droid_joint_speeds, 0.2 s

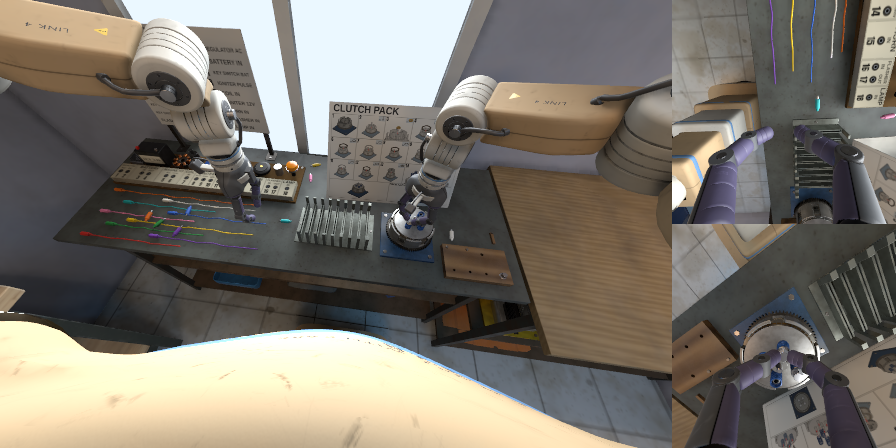R joints 94 8 -111 72 -71 10 99, 445 -141 926, 0 1 -100, 56 83 1, 5, tips 0 -11 145, 0 10 146. L joints 109 33 -114 110 -72 10 -15, 372 249 992, 0 0 -100, 100 0 0, 23, tips 0 20 146, 0 -20 147. Torso joints 569. Base. Head 8 57. Camera 87 11 1424, 53 8 -84, 14 -99 0

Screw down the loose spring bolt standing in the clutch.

[-0.12, 0.07, 0.18, 0.00, -0.10, -0.16, 2.13, 1.00, 0.000, 0.000, 0.000, 0.000, 0.000, 0.000, -0.03, -0.01, -0.01, -0.01, 0.02, -0.03, 0.00, 0.81, 0.000, 0.000, 0.000, 0.000, 0.000, 0.000, 0.013, 0.000, 0.000, 0.00, 0.00, 0.00]
